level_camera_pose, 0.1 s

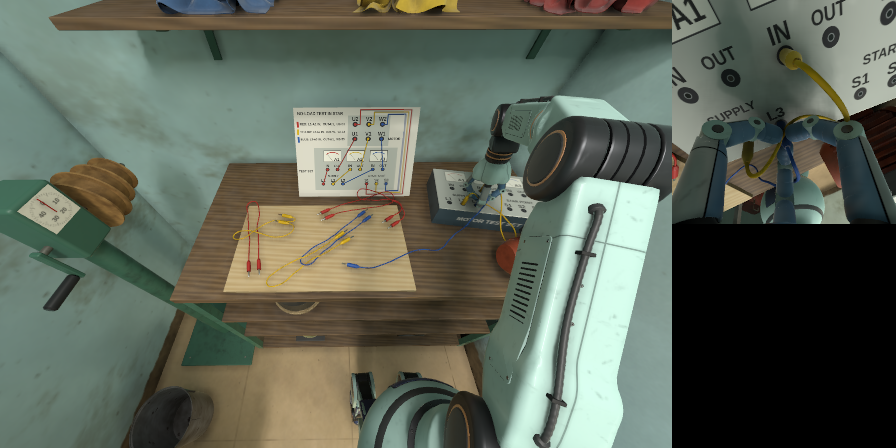R 456 525 486, 12 98 -15, 51 -19 -84, 7, tips 0 -11 129, 10 5 132, -10 8 132. Base. Camera 1521, 0 80 60, 100 0 0
R614631372512598485551481416007t500500500i500500500m500500500 B500500500

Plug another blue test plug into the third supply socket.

R614633371512598484551480417000t500511494i482490485m519488484
